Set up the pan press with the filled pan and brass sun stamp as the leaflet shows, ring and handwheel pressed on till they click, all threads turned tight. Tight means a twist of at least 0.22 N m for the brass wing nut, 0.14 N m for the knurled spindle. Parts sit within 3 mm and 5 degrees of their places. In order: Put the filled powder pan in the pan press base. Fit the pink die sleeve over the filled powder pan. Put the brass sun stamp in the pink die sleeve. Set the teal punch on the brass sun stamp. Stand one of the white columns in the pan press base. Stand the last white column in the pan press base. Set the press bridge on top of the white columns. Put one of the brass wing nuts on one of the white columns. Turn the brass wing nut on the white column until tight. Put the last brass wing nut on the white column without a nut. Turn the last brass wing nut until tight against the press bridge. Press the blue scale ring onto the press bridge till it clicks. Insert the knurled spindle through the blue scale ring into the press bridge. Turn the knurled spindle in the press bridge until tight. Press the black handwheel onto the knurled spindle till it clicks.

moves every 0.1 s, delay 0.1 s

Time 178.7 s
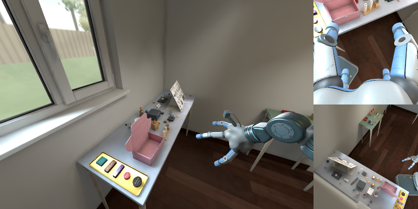C527 R571598347471578555593536498160t500407658i593500658m500593658r407500658e572555248 E497528

hold
R500497500
R500491500e500491500
R500483500e500482500
R500476500e500477500
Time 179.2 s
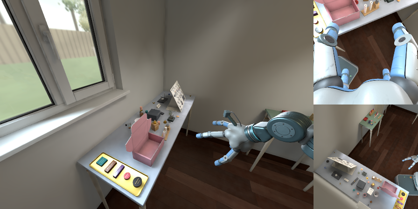C527 R571597347471578555593536498160t500407658i593500658m500593658r407500658e572556248 E497528

R500473500e501477502
R500475500e501478501
R500478500e500479500
R500480500e500479500
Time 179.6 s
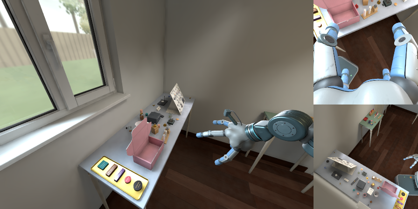C527 R571596347471578555593536498160t500407658i593500658m500593658r407500658e572555249 E497528

R500482500e499479499
R500487500e499481498
hold
hold
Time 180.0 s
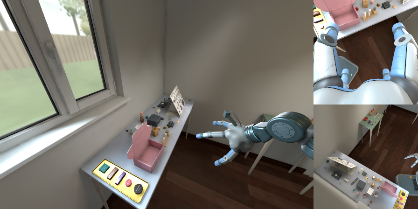C527 R571598347471578555593536498160t500407658i593500658m500593658r407500658e572555248 E497528

hold
hold
hold
hold
B501500496
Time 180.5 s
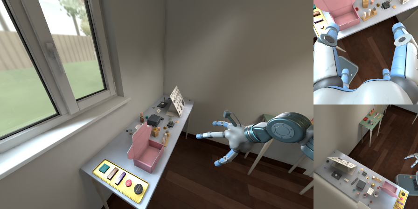C527 R571598347471578555593536498160t500407658i593500658m500593658r407500658e572555248 E497528

B503500486
B505500472
B507500459
B509500449
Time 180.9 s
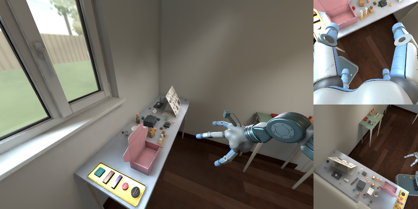C527 R571598347471578555593536498160t500407658i593500658m500593658r407500658e572555248 E497528

R501500500 B511499440
B512499433
B513499429
B514499427
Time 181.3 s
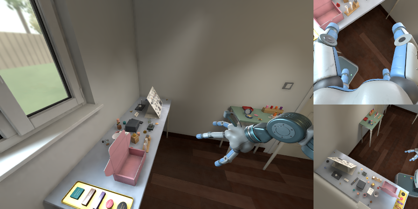C527 R571598347471578555593536498160t500407658i593500658m500593658r407500658e572555248 E497528

B514499426
B513499427
B512499431
B511499438
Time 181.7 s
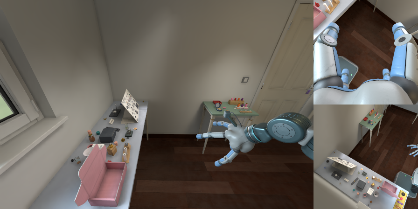C527 R571598347471578555593536498160t500407658i593500658m500593658r407500658e572555248 E497528

B510499447
B509499457
B506500468
B504500480
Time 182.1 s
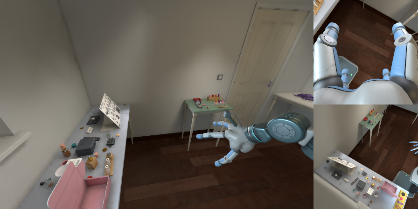C527 R571598347471578555593536498160t500407658i593500658m500593658r407500658e572555248 E497528

R499499499 B502500492
B503500499
R499500501 B508500501
B515500500
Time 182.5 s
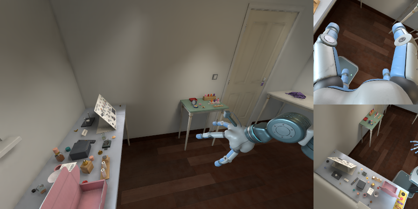C527 R571598347471578555593536498160t500407658i593500658m500593658r407500658e572555249 E497528

B521500500
B526500500
B532500501
B538500501
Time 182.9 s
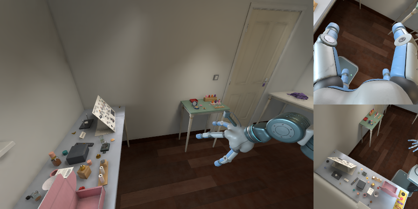C527 R571598347471578555593536498160t500407658i593500658m500593658r407500658e572555249 E497528

B543500500
B547500500
B551500500
B556500500
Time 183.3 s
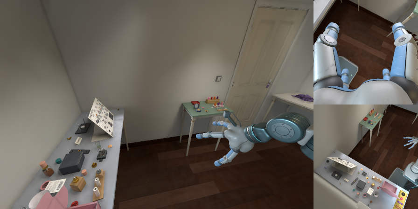C527 R571598347471578555593536498160t500407658i593500658m500593658r407500658e572555248 E497528

B560500500
B563500500
B565500499
B568500499
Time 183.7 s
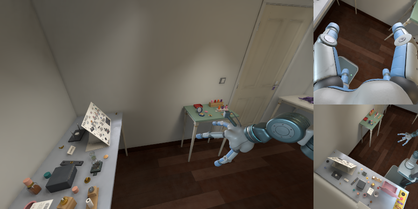C527 R571598347471578555593536498160t500407658i593500658m500593658r407500658e572555245 E497528

B570500499
B571500500
B571500500
B572500500
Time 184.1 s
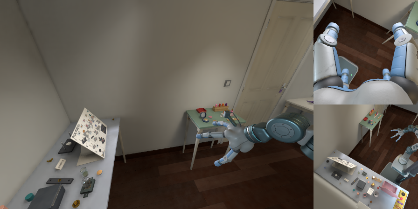C527 R571598347471578555593536498160t500407658i593500658m500593658r407500658e572555244 E497528

B572500500
B571500499
B570500499
B568500499
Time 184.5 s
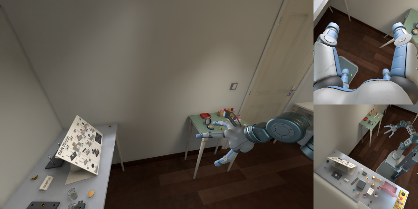C527 R571598347471578555593536498160t500407658i593500658m500593658r407500658e572555244 E497528

B566500500
B563500500
B559500500
B556500500
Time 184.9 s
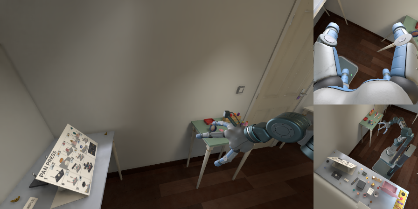C527 R571598347471578555593536498160t500407658i593500658m500593658r407500658e572555248 E497528

B552500500
B548500500
B543500500
B537500499
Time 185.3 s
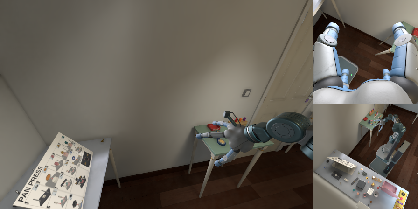C527 R571598347471578555593536498160t500407658i593500658m500593658r407500658e572555248 E497528

B532500499
B527500500
B521500500
B515500500
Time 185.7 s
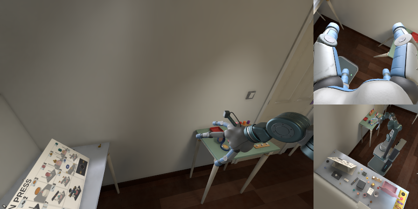C527 R571598347471578555593536498160t500407658i593500658m500593658r407500658e572555248 E497528

B509500500
hold
B502500504
B503500510
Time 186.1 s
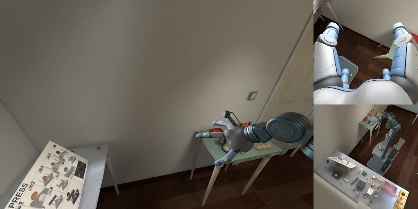C527 R571598347471578555593536498160t500407658i593500658m500593658r407500658e572555249 E497528

B506500517
B508500524
R499500500 B511500531
B513500537
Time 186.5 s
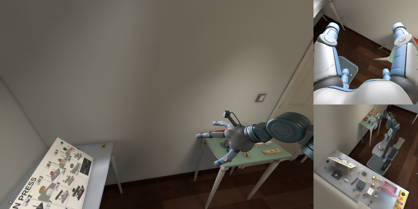C527 R571598347471578555593536498160t500407658i593500658m500593658r407500658e572555248 E497528

B515500543
B517500549
B520501554
R499500501 B521501559
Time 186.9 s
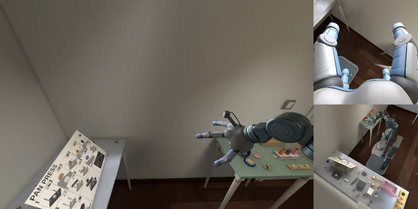C527 R571598347471578555593536498160t500407658i593500658m500593658r407500658e572555248 E497528

B523501563
B524501567
B526502572
B527502577
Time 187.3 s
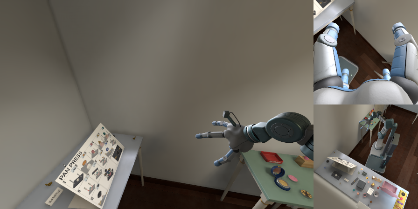C527 R570598347471578555593536498160t500407658i593500658m500593658r407500658e572555248 E497528

B528502578
B528502580
B529502582
B530503584
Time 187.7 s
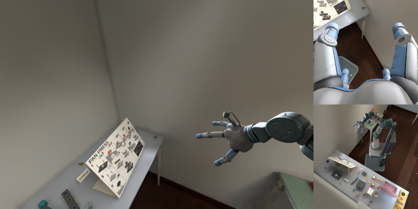C527 R570598347471578555593536498160t500407658i593500658m500593658r407500658e572555248 E497528

B530503584
B530503583
B530503581
B530503581
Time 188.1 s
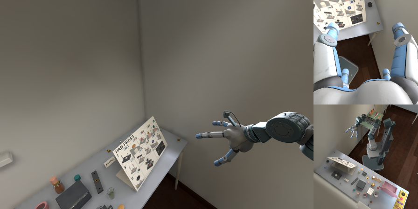C527 R571598347471578555593536498160t500407658i593500658m500593658r407500658e572555248 E497528

B529503579
B529503576
B528502574
B526502571
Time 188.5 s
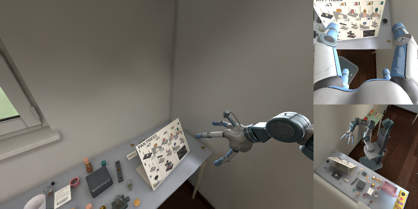C527 R571598347471578555593536498160t500407658i593500658m500593658r407500658e572555248 E497528

B525502568
B523502565
B522502560
B520502555
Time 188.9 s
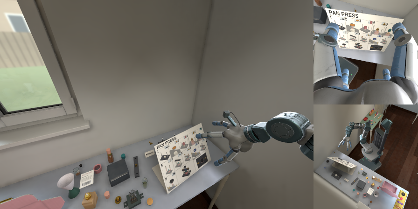C527 R571598347471578555593536498160t500407658i593500658m500593658r407500658e572555246 E497528

B518502549
B516502544
B515501539
B512501533
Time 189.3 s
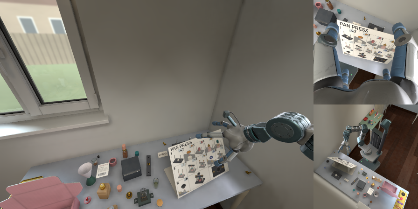C527 R571598347471578555593536498160t500407658i593500658m500593658r407500658e572555248 E497528

B510501528
B507501523
R501500500 B505501516
R501500499 B503501509
